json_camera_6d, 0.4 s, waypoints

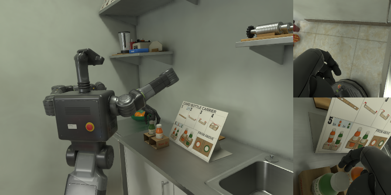R 36 179 1439, 3 98 17, 97 1 -23, 60, tips 15 10 124, 23 84 126, 7 84 125, -10 41 64, -21 38 58. L -369 125 1682, 47 88 8, 86 -43 -29, 18, tips 17 -24 106, 17 -70 108, 6 -44 74, -10 -40 66, -22 -39 60. Base. Camera 1507, -6 -98 -19
{"right": {"position": [0.036, 0.179, 1.439], "rotation": [0.228, -0.176, 0.958, 0.973, 0.010, -0.230], "gripper": 0.060, "thumb": [0.015, 0.010, 0.124], "index": [0.023, 0.084, 0.126], "middle": [0.007, 0.084, 0.125], "ring": [-0.010, 0.041, 0.064], "little": [-0.021, 0.038, 0.058]}, "left": {"position": [-0.369, 0.125, 1.682], "rotation": [0.221, -0.199, 0.955, 0.855, -0.431, -0.288], "gripper": 0.018, "thumb": [0.017, -0.024, 0.106], "index": [0.017, -0.070, 0.108], "middle": [0.006, -0.044, 0.074], "ring": [-0.010, -0.040, 0.066], "little": [-0.022, -0.039, 0.060]}, "base": [0.000, 0.000, 0.000]}

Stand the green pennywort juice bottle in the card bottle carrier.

{"right": {"position": [0.035, 0.138, 1.431], "rotation": [0.228, -0.176, 0.957, 0.973, 0.010, -0.230], "gripper": 0.061, "thumb": [0.015, 0.010, 0.124], "index": [0.024, 0.085, 0.126], "middle": [0.006, 0.085, 0.125], "ring": [-0.010, 0.041, 0.065], "little": [-0.021, 0.039, 0.059]}, "left": {"position": [-0.370, 0.125, 1.682], "rotation": [0.221, -0.199, 0.955, 0.855, -0.431, -0.288], "gripper": 0.017, "thumb": [0.017, -0.024, 0.106], "index": [0.017, -0.070, 0.108], "middle": [0.006, -0.043, 0.074], "ring": [-0.010, -0.040, 0.066], "little": [-0.021, -0.039, 0.060]}, "base": [0.000, 0.000, 0.001]}
